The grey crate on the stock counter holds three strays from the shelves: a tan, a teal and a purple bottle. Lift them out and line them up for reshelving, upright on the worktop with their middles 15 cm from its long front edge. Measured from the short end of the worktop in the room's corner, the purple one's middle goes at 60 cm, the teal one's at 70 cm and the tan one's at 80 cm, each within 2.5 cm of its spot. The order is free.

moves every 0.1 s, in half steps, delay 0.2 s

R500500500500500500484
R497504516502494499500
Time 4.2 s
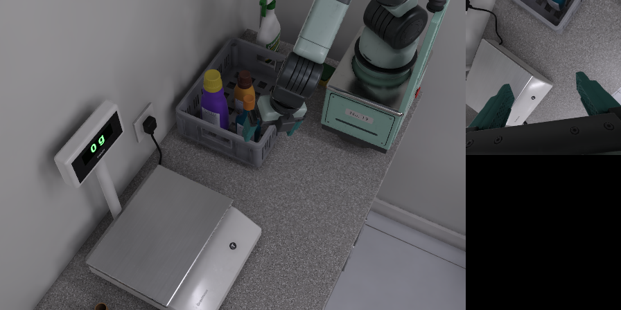C555 R516757445477597513594518528094e566656495

R493510541502486499500
R490516563504476499500
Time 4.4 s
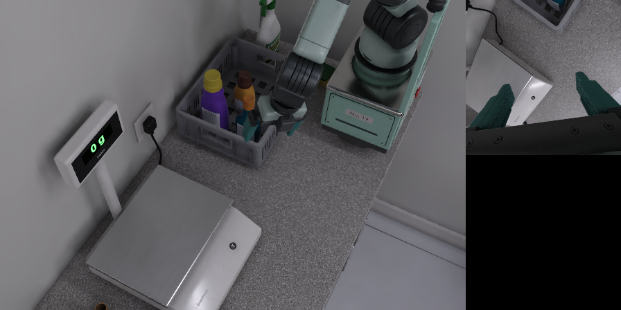C555 R516757445477597513594518528086e566656495

R489518576506466498500
R486520581508462497500
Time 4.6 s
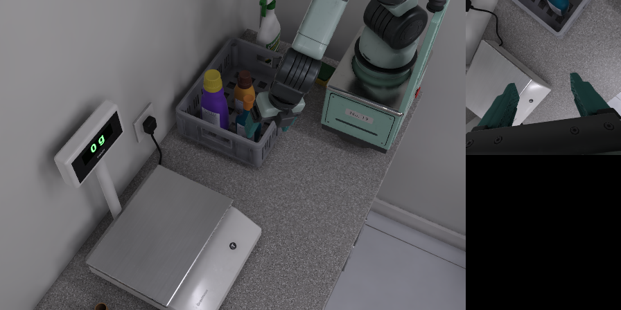C555 R516759450477596512592518534078e567655497

R486518575508462497500
R487518572508462499500
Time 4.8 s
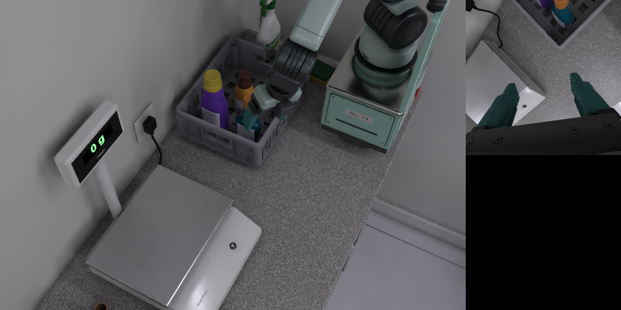C555 R514761459476596512587516547078e568654500

R489518570508462499500
R490516567509462501500
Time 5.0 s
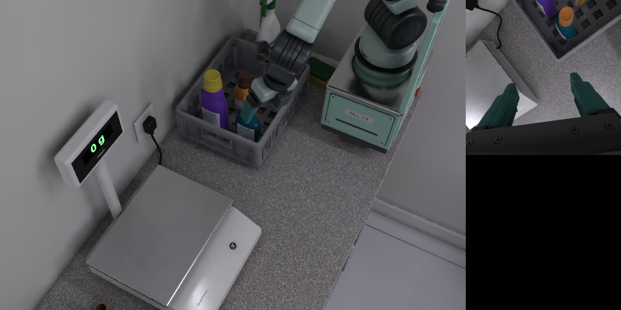C555 R513763467475596511579514559078e569653504

R490516567509462501500
R489516565509462501500
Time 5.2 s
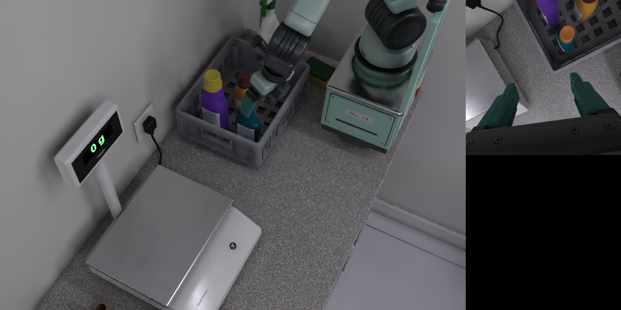C555 R512765474474596510570512570078e570652507

R487516564509462501500
R488518568509460501500
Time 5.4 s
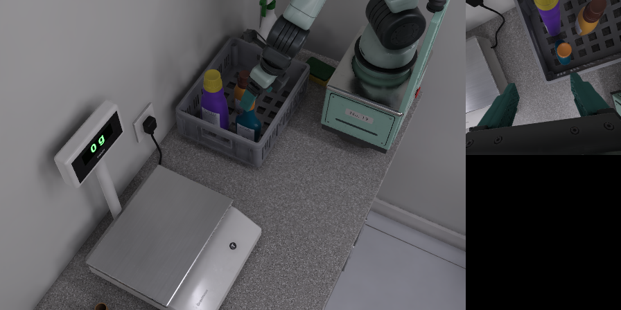C555 R511766481472596509560510580078e571651509

R489518565508462504500
R488520568508462504500
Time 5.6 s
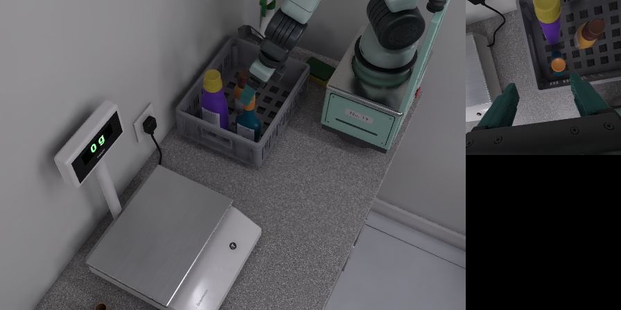C555 R509768488470595508548507588078e572651512

R489522570508462504500
R487528572506462504500
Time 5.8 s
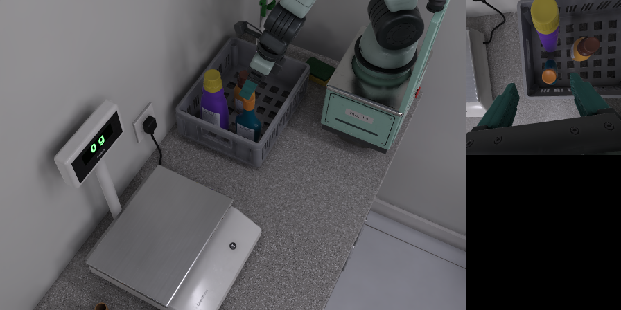C555 R508770495468595506534505594078e572651514

R486534575506462506500
R489534563506470504500
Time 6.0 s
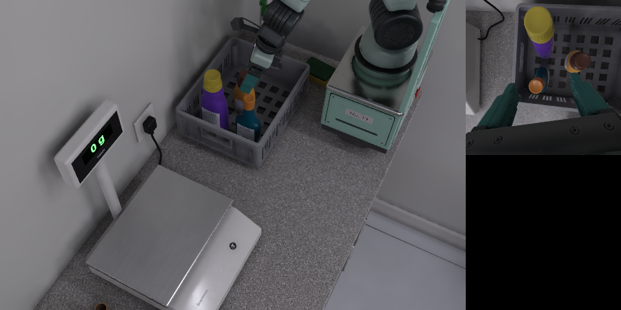C555 R507773503466594504521503598078e571651516

R495528540503480503500
R497520522501488502500e482508455
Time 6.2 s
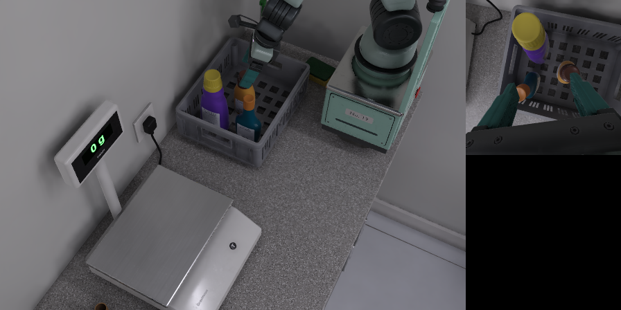C555 R505777511464593501507501600078e568652518

R498518520503490501500e481510447
R495512517503494501500e484510461
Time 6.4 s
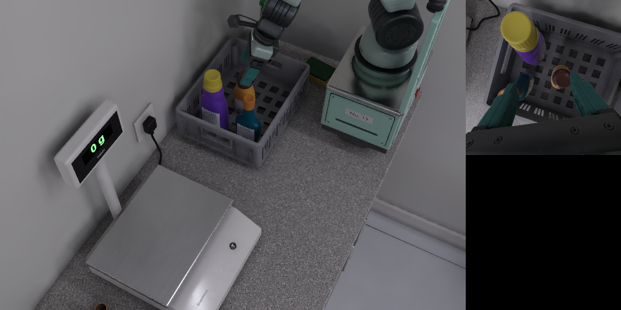C555 R505780514464593499501501600078e565653517

R496506512e491506482
R498500505501500502500e498502494
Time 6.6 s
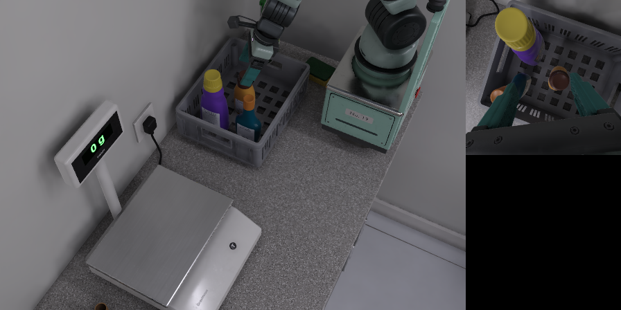C555 R505781516463593499497500600078e563654512

hold
hold
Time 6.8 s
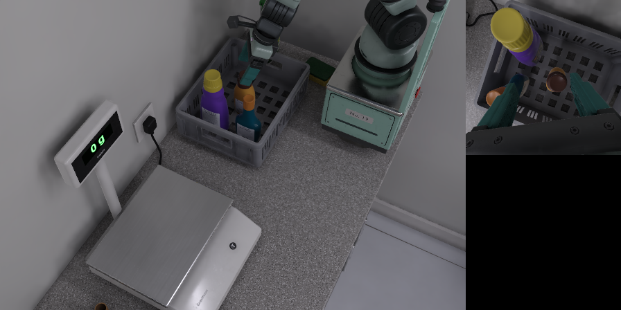C555 R505782516463593499497500600078e562655509

R500500500
hold
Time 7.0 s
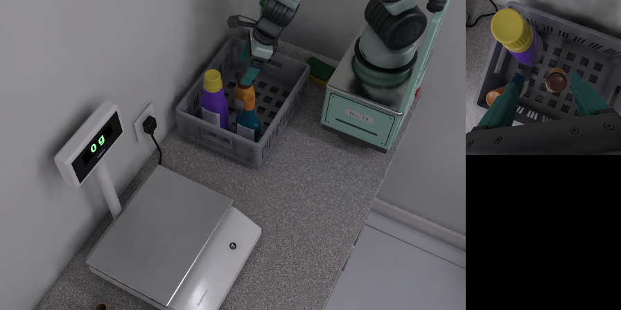C555 R504782516462593499497500600078e562654509

hold
R500518511
R498538520
R496558525
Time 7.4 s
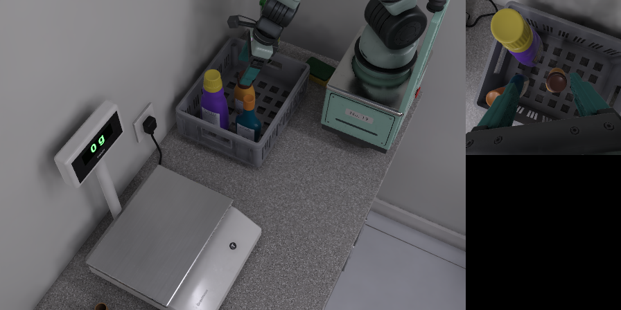C555 R505782516462593499497500600078e562655509

R493568524
R493560517
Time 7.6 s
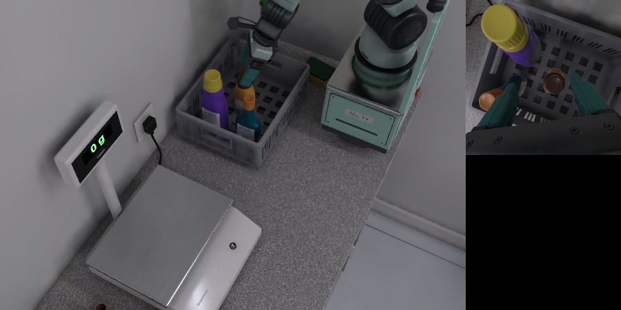C555 R504786518463593499497500600078e558657505

R496542508
R499522503
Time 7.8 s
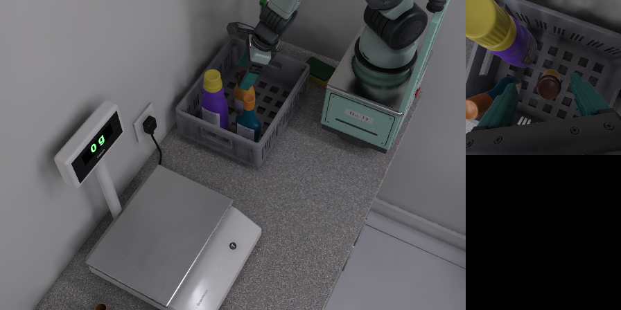C555 R504793521463593499497500600078e549663499

hold
hold
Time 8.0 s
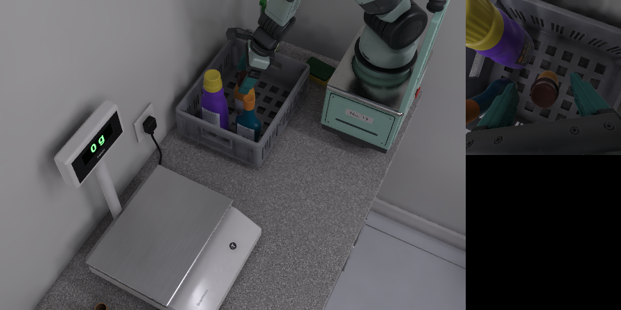C555 R503798522463593499497500600078e544668496

hold
R499500498500500500460
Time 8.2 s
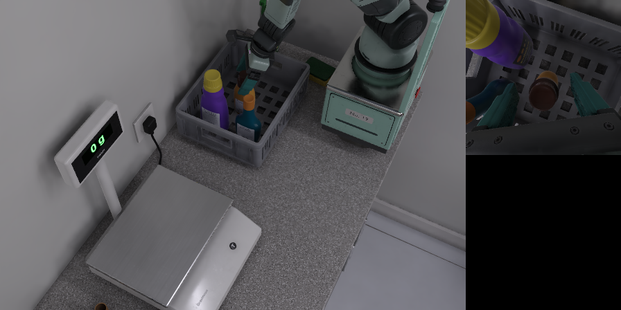C555 R503799522462593499497500600078e542669495

R499500498500500500460
R500500500500500500460
R500500500500500500460
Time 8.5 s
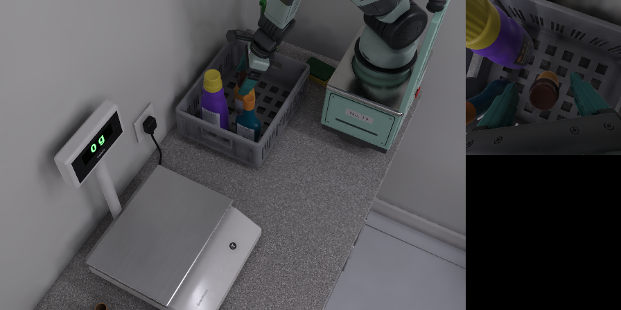C555 R503799522462593499497500600078e543669495

R500500500500500500460
R500500500500500500460
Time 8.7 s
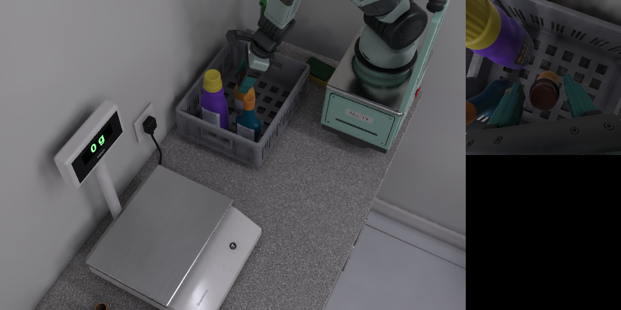C555 R503799522462593499497500600053e543669495

R500500500500500500490
R500500500500500500490
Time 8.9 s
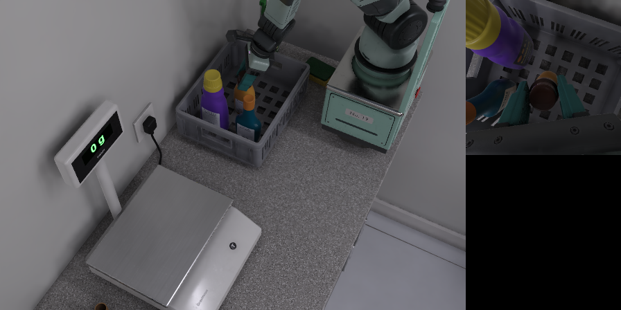C555 R503799522462593499497500600042e543669495

R500500500499500498490e501496515
Re501490532
Re500486542
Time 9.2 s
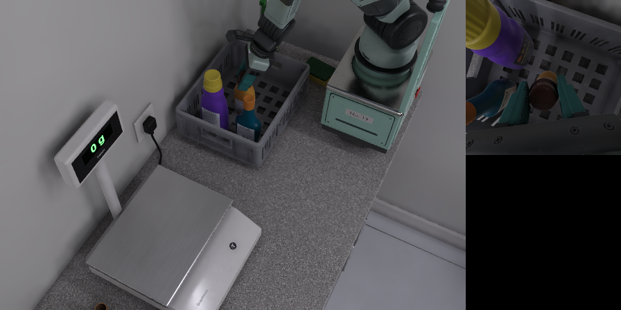C555 R503799522462593499497500600041e543669495

Re502488546
Re501490544
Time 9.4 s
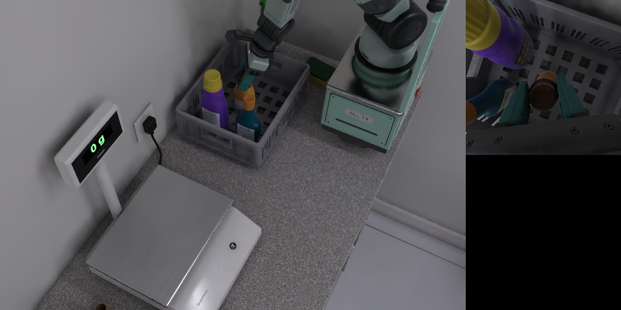C555 R503799522463593499497500600041e543668498

R500492500e508486540
R500470500e532470537
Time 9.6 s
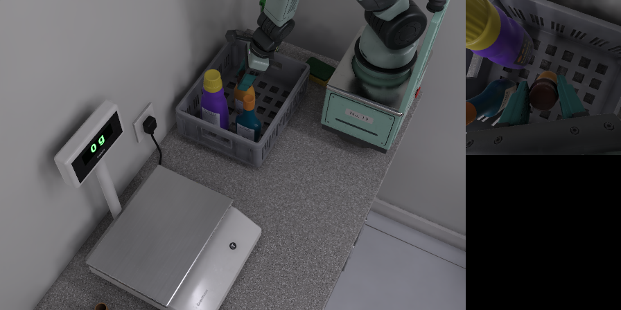C555 R503799522463593499497500600041e543667503

R500448500e556458539
R501436497e569454544
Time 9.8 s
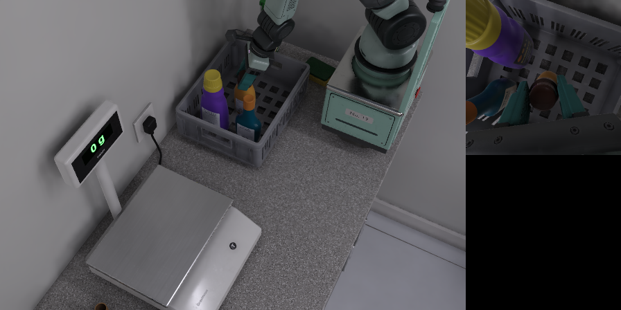C555 R503798522463593499497500600041e543666507

R501436497e570458547
R499438498
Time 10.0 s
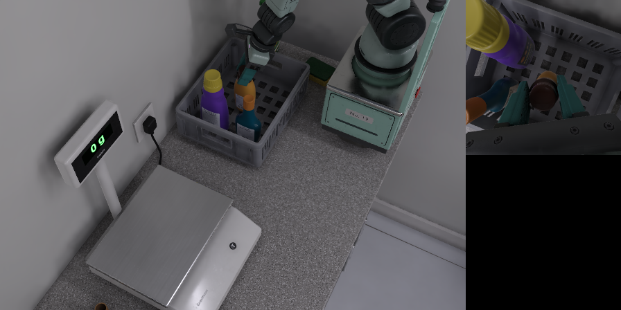C555 R503791522463593499497500600041e549662511

R499440496
R498448494500498500500
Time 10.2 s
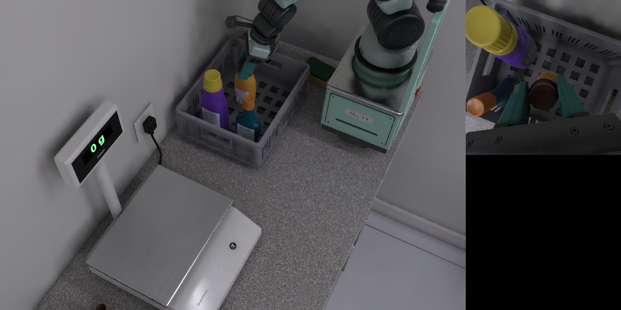C555 R503785521463593499497500600041e556657515

R499452492
R499454492498496501500
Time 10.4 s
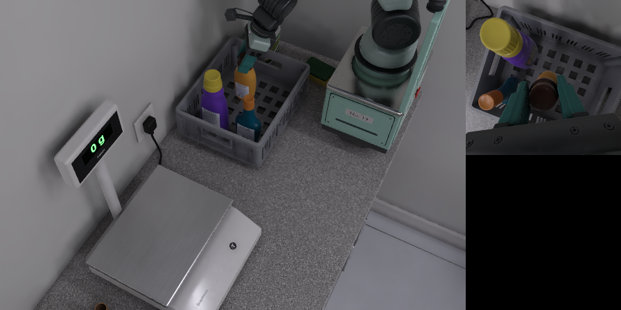C555 R503779521463593499497500600041e563654522

R499452492
R500454489500496500500
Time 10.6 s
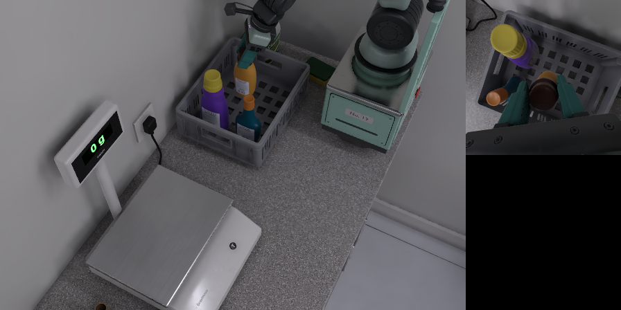C555 R503774520463593499496500600041e569652528

R499454485500494500500
R499456485
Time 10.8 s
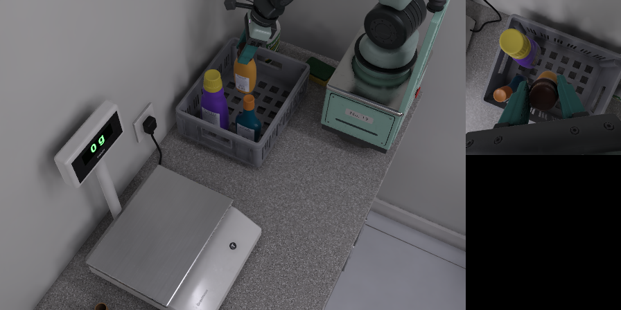C555 R503769520463593498495500600041e573651531

R501456485498494501500
R500458483
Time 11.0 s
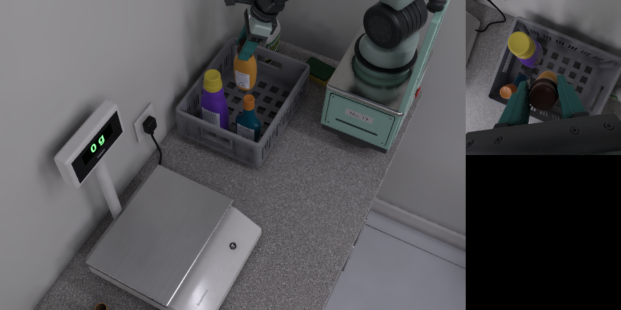C555 R503764518463593498493500600041e578650531

R500458483500494500500
R501460478500494500500
